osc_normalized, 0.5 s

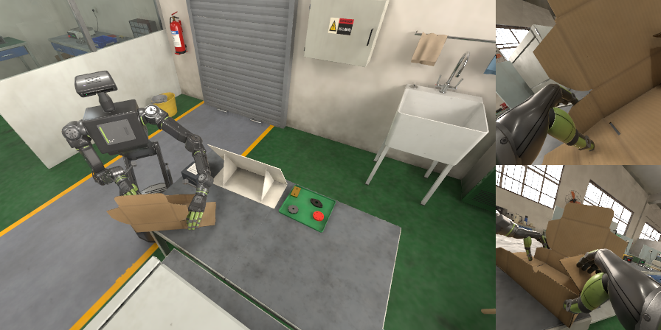R 510 66 886, 53 46 -71, 80 1 60, 71, tips 16 3 124, 21 89 125, 4 90 125, -12 90 121, -28 92 108. L 711 280 845, 39 -40 -83, -78 34 -52, 71, tips 14 5 125, 22 -60 126, 4 -101 125, -13 -101 122, -28 -100 104. Base. Camera 1412 352 1825, -69 23 -69, 35 94 -3

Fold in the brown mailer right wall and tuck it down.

[0.023, 0.053, -0.072, -0.710, 0.370, -0.183, -0.44, -0.004, 0.006, -0.001, 0.000, 0.000, 0.000, 0.000, 0.000, 0.000, 0.000, 0.000, 0.000, 0.000, 0.000, 0.000, 0.000, 0.002, 0.000, 0.000, 0.000, 0.000, -0.55, 0.000, 0.000, 0.000, 0.000, 0.000, 0.000, 0.000, 0.000, 0.000, 0.000, 0.000, 0.000, 0.000, 0.000, 0.000, 0.000, 0.000, 0.000]
